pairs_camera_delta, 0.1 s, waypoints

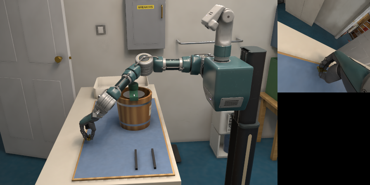R -252 222 1296, 2 93 38, -96 -8 26, 9, tips 15 31 125, 25 56 127, 6 54 125, -10 41 58, -22 40 53. Base. Camera 729, -3 -93 -37

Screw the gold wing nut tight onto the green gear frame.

position x=+47 y=-50 z=-39 rotation rx=-0.3 ry=-15.3 rz=-6.4 grip=-9 thumb thumb_x=+2 thumb_y=+12 thumb_z=-3 index index_x=-2 index_y=-8 index_z=-3 middle middle_x=+0 middle_y=-4 middle_z=-2 ring ring_x=+0 ring_y=+2 ring_z=-3 little little_x=+0 little_y=+1 little_z=-2 | base forward=+0 left=+0 turn_left=+0.0
